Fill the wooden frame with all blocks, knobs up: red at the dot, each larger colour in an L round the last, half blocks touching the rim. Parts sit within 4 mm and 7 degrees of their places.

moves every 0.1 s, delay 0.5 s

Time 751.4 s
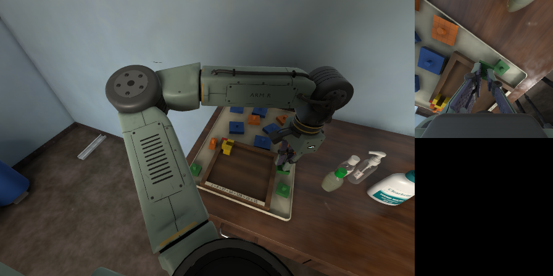C547 R556607326500600500526500403011e465549321

R480500507500482500497
R480500508500482500497
R481500508500482500497e485512493
R481500508500482501497e486512494
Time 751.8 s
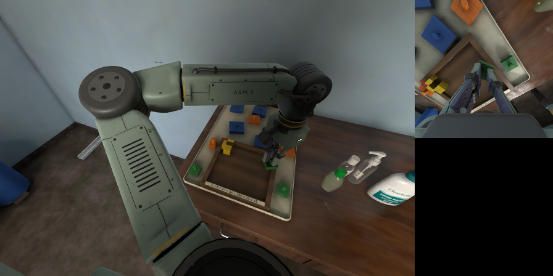C547 R547607330500600500552500415011e457547316

R480500508500482501497
R480499507500481500500
R480500507500482500500
R480500508500482500500
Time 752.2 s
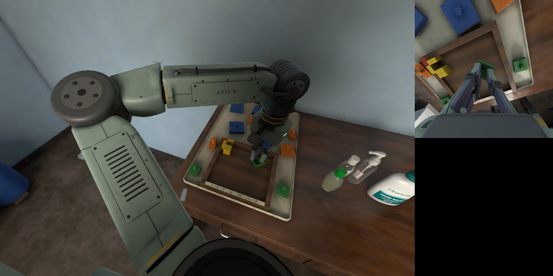C547 R538607333500600500574500433011e450549311

R481500508500482500500
R481500507500482501500e490493486
R480500507500481501500
R481500507500483500500
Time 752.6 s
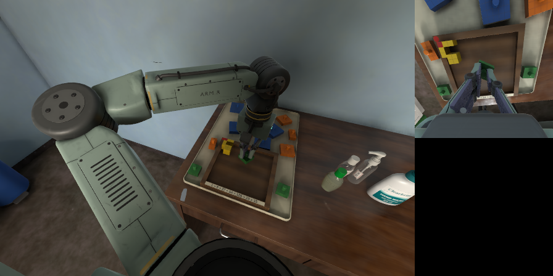C547 R529607337500600500590500456011e444550306

R483500507500484500497
R488501505500488500497
R492501503500493500497
R495501502501496500497
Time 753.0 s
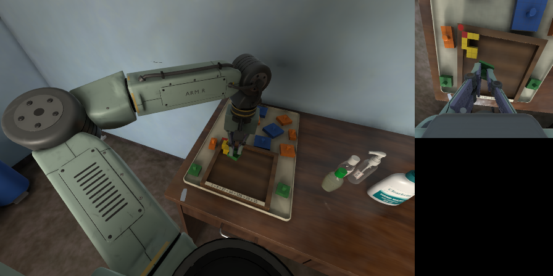C547 R520607340500600500599500483011e440548300

R498501501501498500497
R500501500500500500500
R501501500499501500497
R501500500500500500497
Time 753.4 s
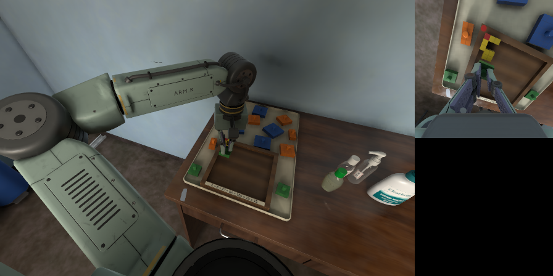C547 R515608342500600500600500502011e437548297

R500500500500500500497
R500500500500500500497
R500500500500500500497
hold
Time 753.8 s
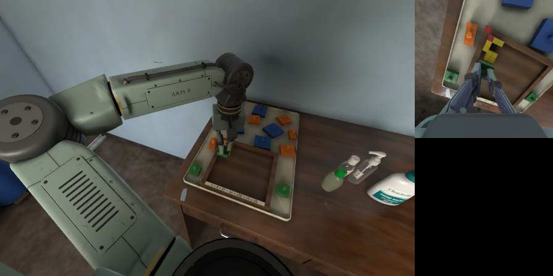C547 R514608343500600500600500503011e436548296

R500500500500500500497
R500501500500500500497
R500508500500500500497
R500514499500500500497e500503501
R501515499
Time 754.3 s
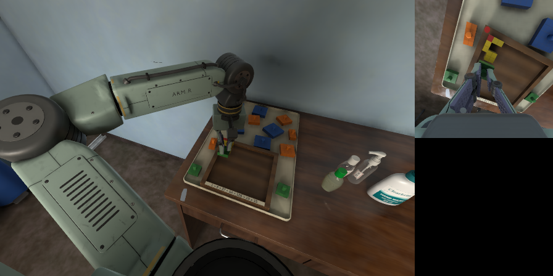C547 R514608343500600500600500503011e436548296

R500511500
R500508501
R500506503500500500497
R501504505500500500497
R502501507500500500497
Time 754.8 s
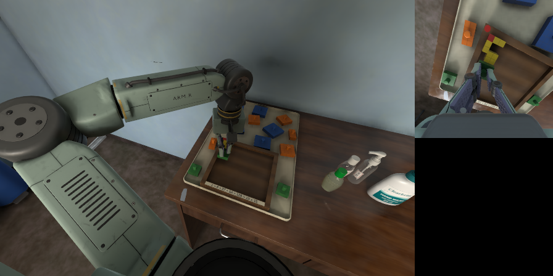C547 R514613342500600500600500503011e436549297

R502500507500500500497
R502500507500500500497
R501500506500500500497
R501500505500500500497
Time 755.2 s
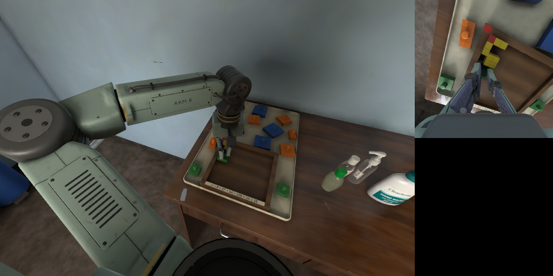C547 R514616344500600500600500503011e437551298

R501501503500500500497
hold
R500501500
hold
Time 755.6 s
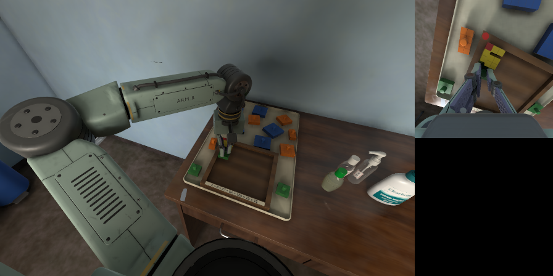C547 R515616347500600500600500503011e438552300

R500501500500500500497
R500501500500500500497
R500501500500500500506
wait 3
R500498500
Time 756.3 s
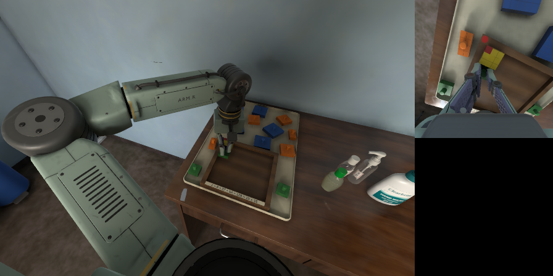C547 R515616347500600500600500503011e438552301

R500492500
R499486499500501500500
R495485497500505500500e498492493
R490488495500509500506
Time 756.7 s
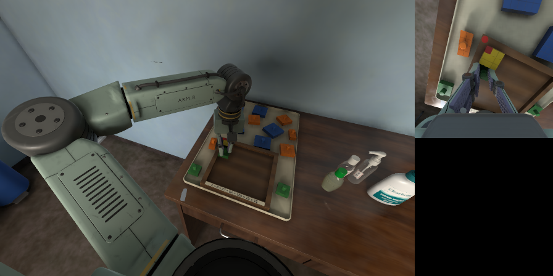C547 R515616347500600500600500503017e438552301

R486493491500513500500
R482498488500517500500
R480500488500519500500
R479500488500519500500
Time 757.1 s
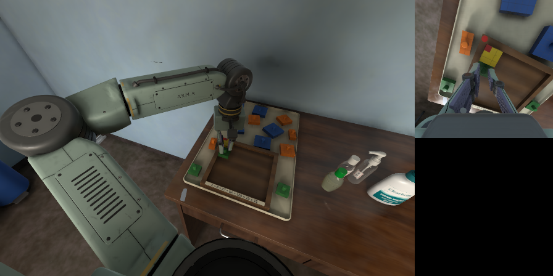C547 R514611347500600500600500500017e438550299

R480500487500519501500e487508482
R480500487499519501500e487506481
R480500487499519500500e488508480
R480501488500518500500e488510479
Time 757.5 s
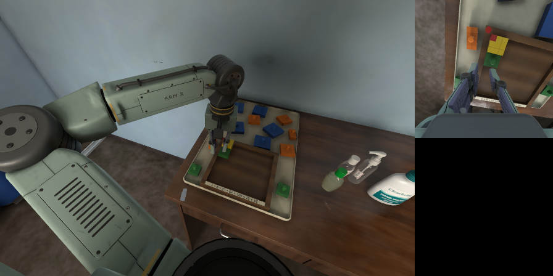C547 R507609342500600500597500476023e432553292

R481501488500517500500e490510481
R483500489500516500500
R487503492500512500500
R492506495499508500500
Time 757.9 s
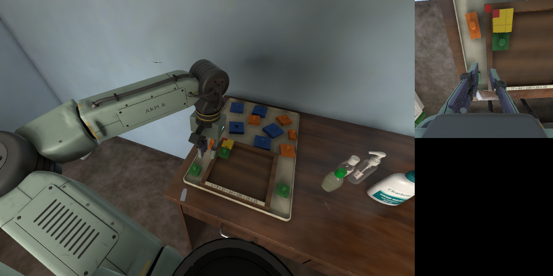C547 R498609337500600500586500449023e426557283

R497507497499504501500
R499506499
R499504500
R500502500500500500500
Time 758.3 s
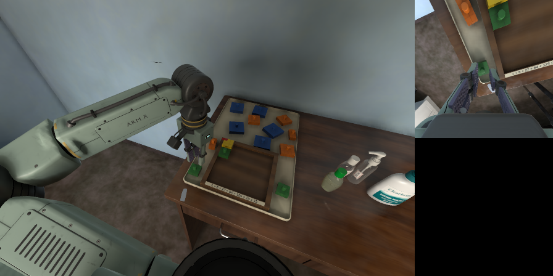C547 R491610332500600501572500430023e421561275

hold
hold
hold
R500507501
